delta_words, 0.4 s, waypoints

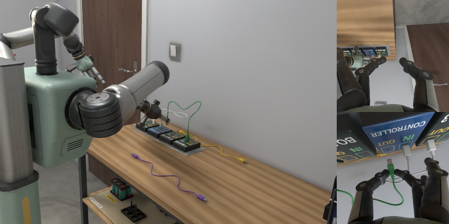R 5 555 1621, 59 54 60, -64 -14 76, 9, tips 0 -16 144, 23 77 146, 0 10 146, -23 76 146. L -359 387 1639, 37 90 23, -52 0 85, 29, tips 0 24 145, 23 -103 129, 0 -23 147, -23 -103 129. Base. Camera 1427, 1 30 95, 100 -4 0

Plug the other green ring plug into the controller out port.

R down 9 away 1 close 9t500518493i500501499m500474486r500500499 L right 0 tipaway 0 open 1t500499500i500500500m500501500r500499500 B500500500
